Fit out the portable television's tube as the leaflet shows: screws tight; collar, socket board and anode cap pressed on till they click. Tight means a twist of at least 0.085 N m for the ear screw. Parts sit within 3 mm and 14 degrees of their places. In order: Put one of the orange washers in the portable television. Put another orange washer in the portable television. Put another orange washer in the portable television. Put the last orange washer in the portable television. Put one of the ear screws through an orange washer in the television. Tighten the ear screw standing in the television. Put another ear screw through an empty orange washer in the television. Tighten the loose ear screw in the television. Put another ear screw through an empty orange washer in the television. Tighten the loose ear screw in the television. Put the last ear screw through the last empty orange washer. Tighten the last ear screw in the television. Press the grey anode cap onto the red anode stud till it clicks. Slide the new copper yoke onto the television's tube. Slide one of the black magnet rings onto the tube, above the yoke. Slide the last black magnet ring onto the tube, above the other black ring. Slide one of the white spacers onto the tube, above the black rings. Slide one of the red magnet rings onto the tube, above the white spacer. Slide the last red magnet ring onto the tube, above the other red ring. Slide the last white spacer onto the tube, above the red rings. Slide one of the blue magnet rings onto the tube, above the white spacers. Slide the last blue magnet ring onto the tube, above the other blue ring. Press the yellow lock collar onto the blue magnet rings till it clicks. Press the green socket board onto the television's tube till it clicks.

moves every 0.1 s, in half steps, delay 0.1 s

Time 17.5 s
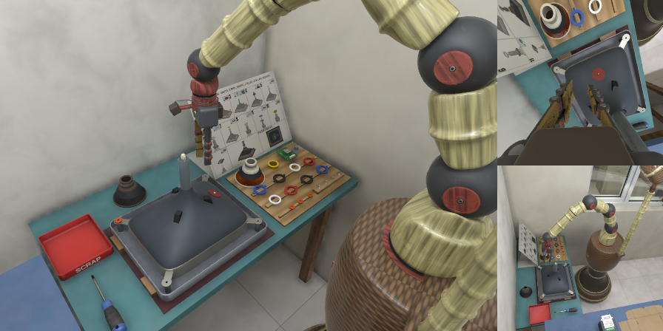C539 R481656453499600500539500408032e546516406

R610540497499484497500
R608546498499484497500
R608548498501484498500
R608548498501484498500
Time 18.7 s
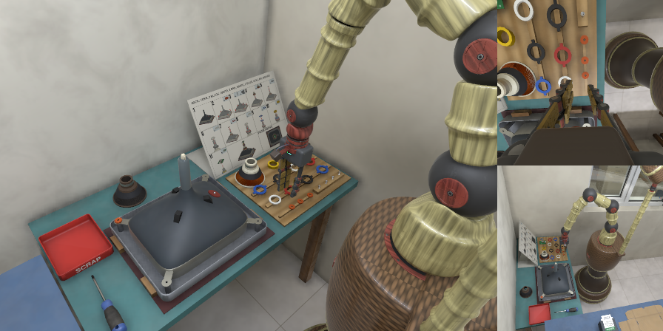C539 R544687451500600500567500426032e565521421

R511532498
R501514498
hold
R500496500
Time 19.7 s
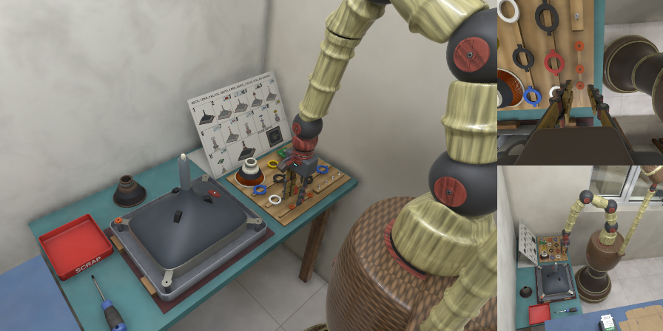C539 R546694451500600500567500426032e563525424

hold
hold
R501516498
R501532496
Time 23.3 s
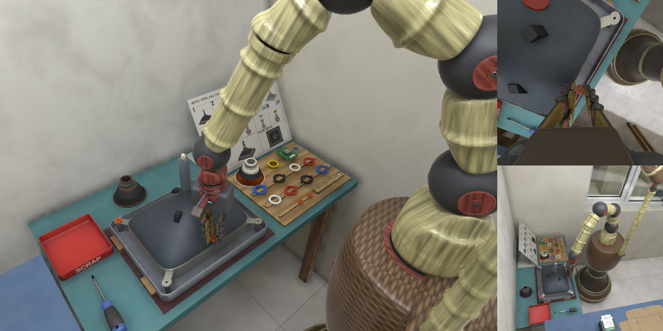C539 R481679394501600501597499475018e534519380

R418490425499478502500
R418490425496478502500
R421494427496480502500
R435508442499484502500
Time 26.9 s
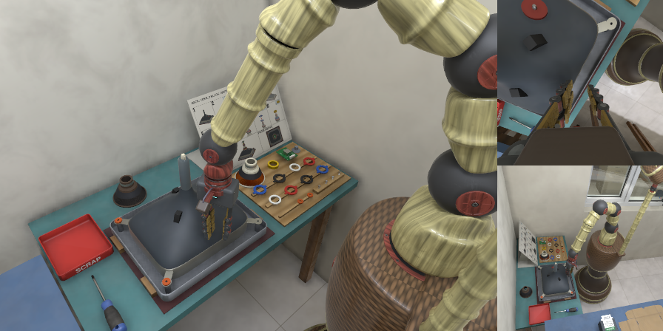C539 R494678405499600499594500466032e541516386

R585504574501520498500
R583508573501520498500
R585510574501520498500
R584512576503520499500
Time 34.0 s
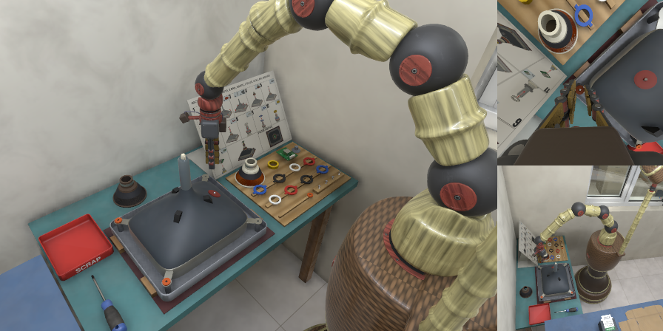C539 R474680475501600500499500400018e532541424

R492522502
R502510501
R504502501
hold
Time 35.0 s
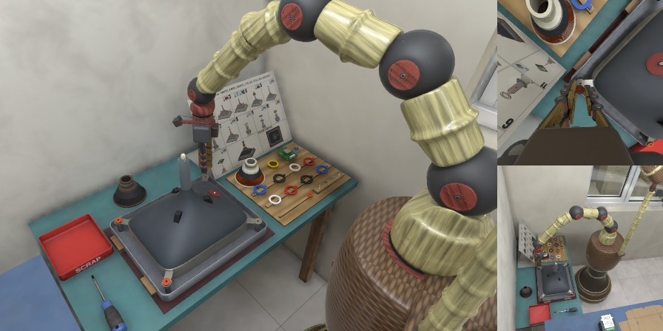C539 R472684476500600500496500400018e531543425

R503498499
hold
R503500499
R504508498
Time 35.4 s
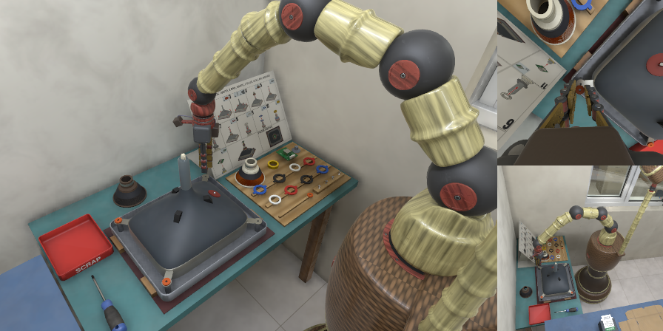C539 R472684476500600500496500400018e531543425

R505520496
R505528496
R504526498
R503520499
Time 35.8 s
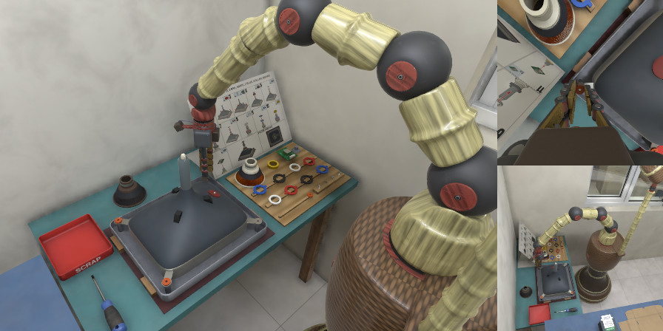C539 R472690475500600500496500400018e530547426

R503512499502500501509
R503506499
hold
hold
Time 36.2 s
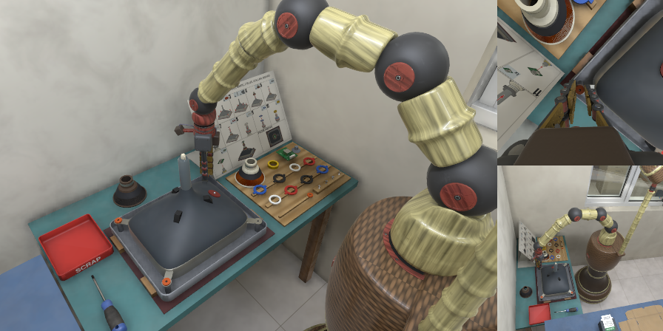C539 R472692475500600501496501400021e529548426

hold
hold
hold
hold
R508478498
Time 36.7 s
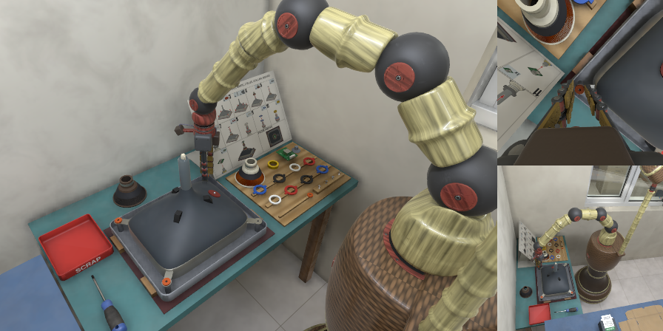C539 R472692475500600500496500400026e529548426

R521458497500496500500
R555454494499486502500
R594470489500478500505
R616488489500474500500
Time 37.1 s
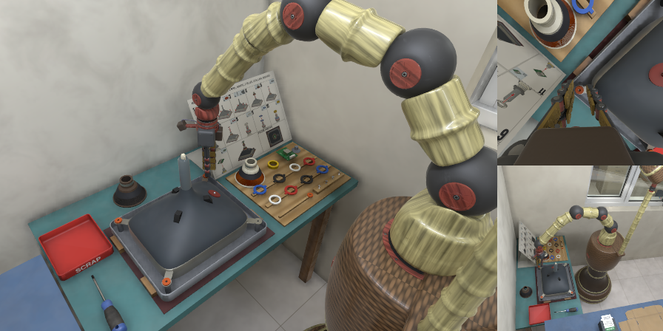C539 R480686474500600500502500400027e536538424

R618496490498472499500
R618502490498470499500
R618502490501470498500
R619502488501472498500
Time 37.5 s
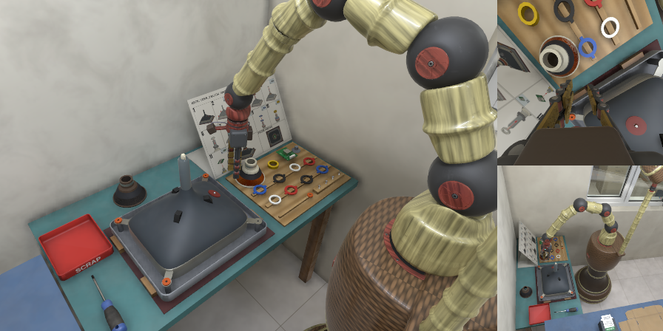C539 R503685472499600500522500403032e548530425

R617500487499472497500
R617500487499472497500
R617500487499472497500
R619500488499472497500
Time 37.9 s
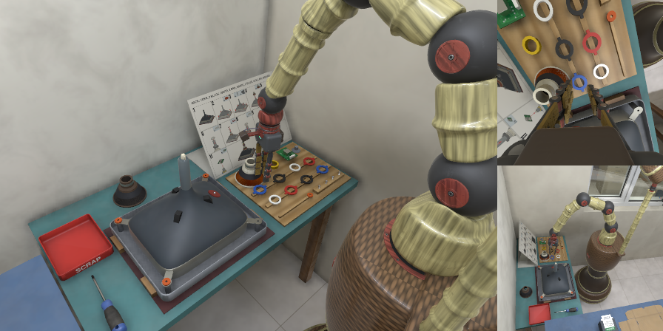C539 R527686470499600500541500409032e560525426

R616500489501472498500
R617502487501472498500
R614504488501472498500
R596516490499476497500
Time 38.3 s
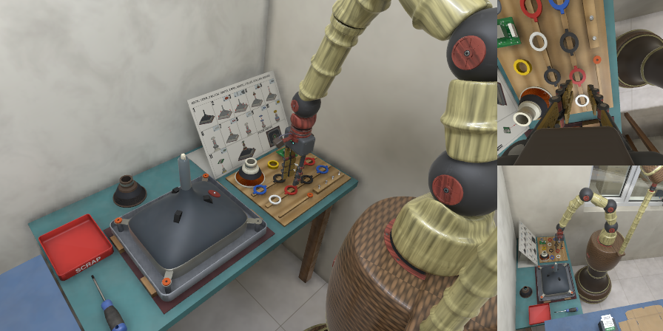C539 R554687467499600500561501421032e573522427

R570528492499482497500
R537532496
R514528497
R501514498501500498500
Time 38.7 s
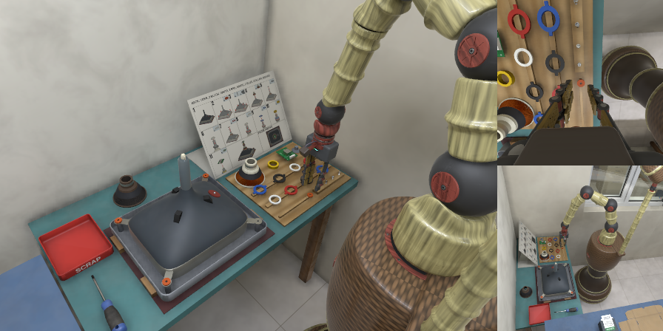C539 R564692466499600500567500426032e577526431

hold
hold
hold
hold
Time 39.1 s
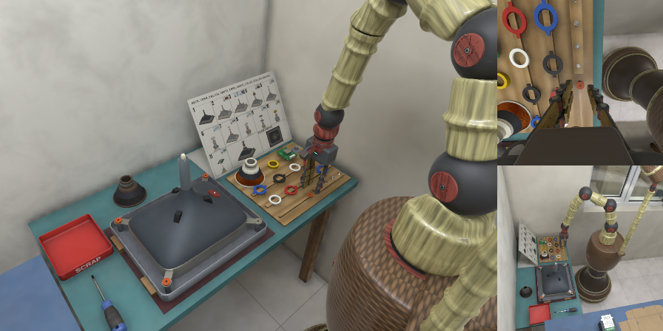C539 R564694466500600500567500426032e577526432

hold
hold
R497496498
hold
hold
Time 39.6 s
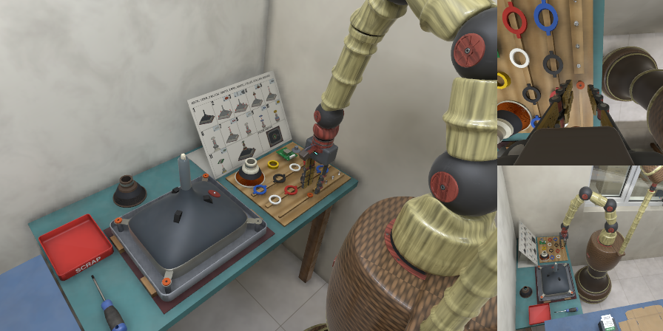C539 R563694466500600500567500426032e576526431

hold
R502516497
R501532496
R502538494
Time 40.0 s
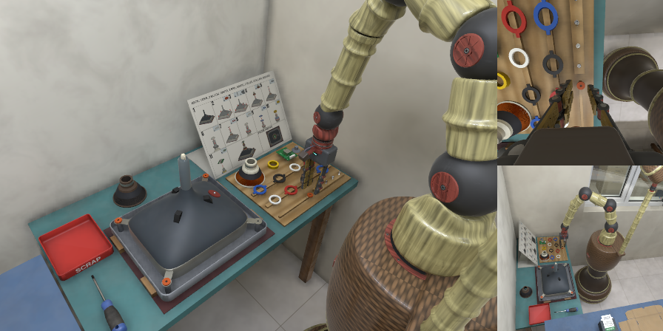C539 R563697466500600500567500426032e576529434

R499526497
R502512497
hold
hold
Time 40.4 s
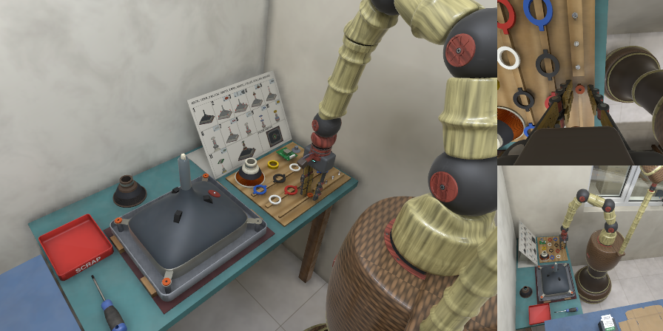C539 R564701466500600500567500426032e575532435

R499496497500500500483
hold
R498498499
hold
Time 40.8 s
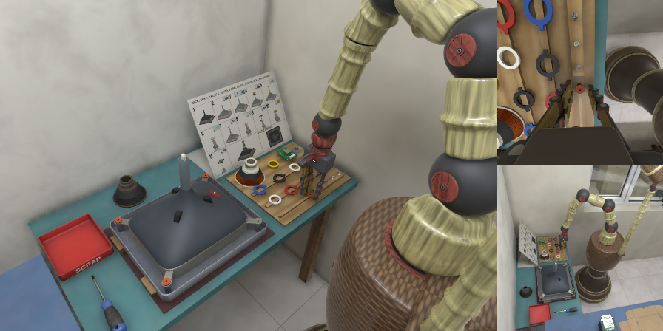C539 R563701466500600500567500426027e575532435

hold
hold
hold
hold
R499476497500498500500
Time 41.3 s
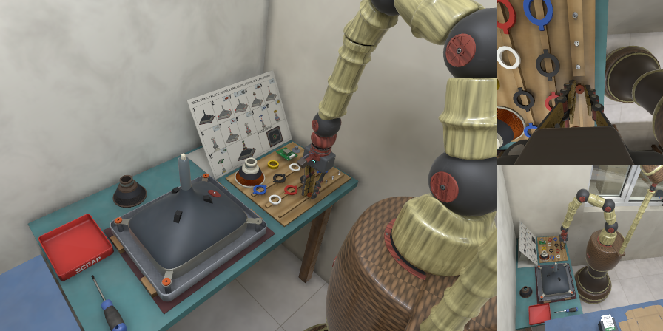C539 R563701466500600500567500426018e575532436

R494456491500496500500
R470444473502486501500
R446446447500474500500
R425454432500464500500
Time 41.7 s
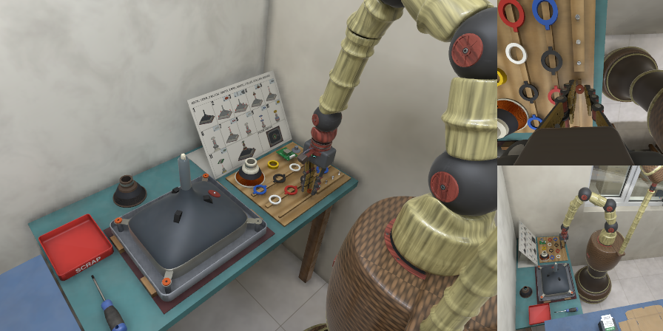C539 R560693462500600500572500431018e573524427

R416464429500460500500
R415470426498460499500
R417468427497460501500
R418468425499460502500
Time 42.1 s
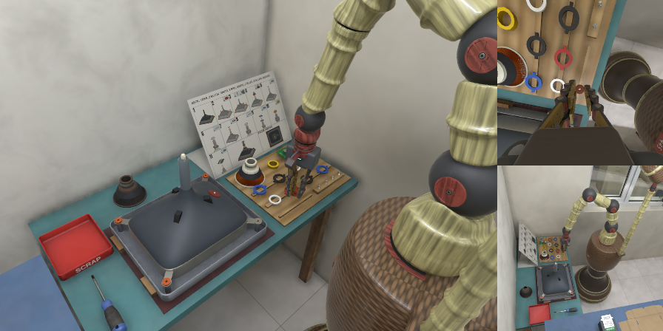C539 R543686448501600501588499453018e563518415

R417468427499458502500
R416470424499458502500
R419472426496460502500
R432490437496468502500
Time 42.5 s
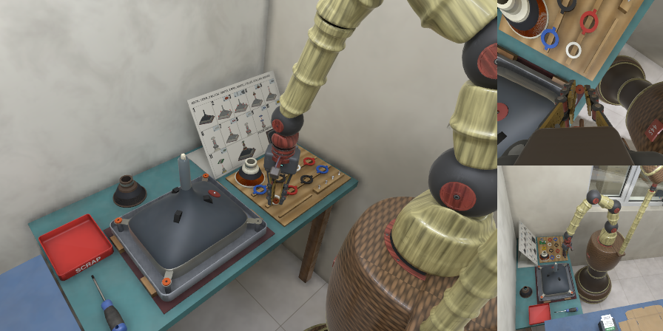C539 R523679431501600501599500484018e556514403

R449510454497476501500
R474524475499486502500
R488522492
R501514498
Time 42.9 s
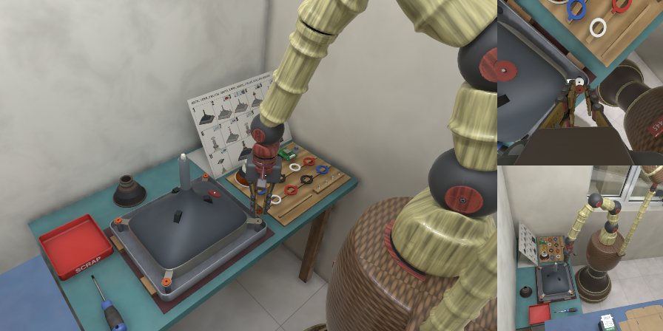C539 R516682425501600501600499495018e550517401

R504504501499500502500
hold
hold
hold
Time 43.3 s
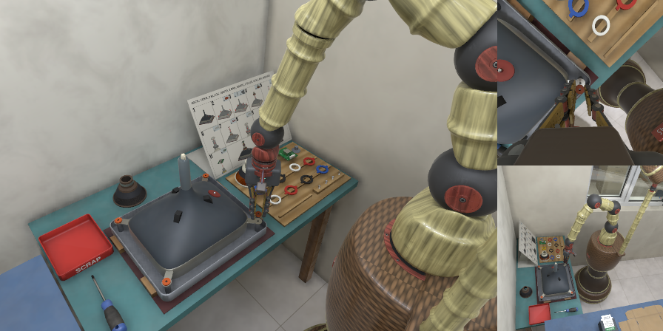C539 R516684425500600500600500495018e550518401

hold
hold
R503498502
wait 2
R503496499
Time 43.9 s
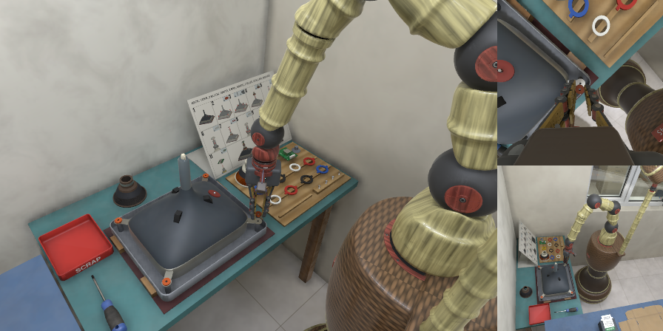C539 R516684425500600500600500495018e550518401

hold
R504502501
R503516502
R505526503
R503528502
R503522502
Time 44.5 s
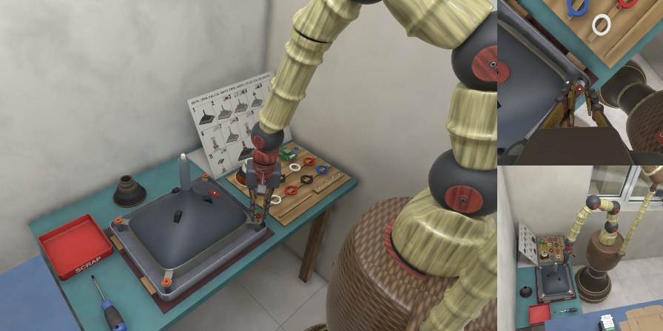C539 R517688426500600500600500495018e547521403

R502516501
R503510499500500500509
hold
hold
